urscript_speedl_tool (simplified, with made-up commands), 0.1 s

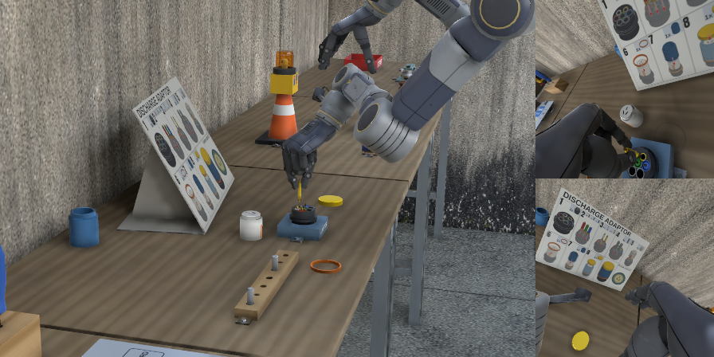R 182 303 1983, 0 100 0, -90 0 43, 96, tips 15 -12 123, 21 106 124, 4 106 125, -13 107 122, -28 104 102. L 74 526 1817, 0 100 0, 91 0 42, 0, tips 15 -37 125, 16 -55 126, 6 -45 63, -10 -43 56, -22 -42 51. Base. Camera 1494, 0 27 96, 100 -1 0

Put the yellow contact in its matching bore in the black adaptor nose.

right: speedl(in_tool([0.000, 0.000, 0.000, 0.00, 0.00, 0.00]), a=5)
right: rq_move(0)
right: set_thumb([0.000, 0.000, 0.000])
right: set_index([0.000, 0.000, 0.000])
right: set_middle([0.000, 0.000, 0.000])
right: set_ring([0.000, 0.000, 0.000])
right: set_little([0.000, 0.000, 0.000])
left: speedl(in_tool([-0.004, -0.003, 0.017, 0.09, 0.07, -0.01]), a=5)
left: rq_move(254)
left: set_thumb([0.000, 0.000, 0.000])
left: set_index([0.000, 0.000, 0.000])
left: set_middle([0.000, 0.000, 0.000])
left: set_ring([0.000, 0.000, 0.000])
left: set_little([0.000, 0.000, 0.000])
set_base([0.000, 0.000, 0.00])
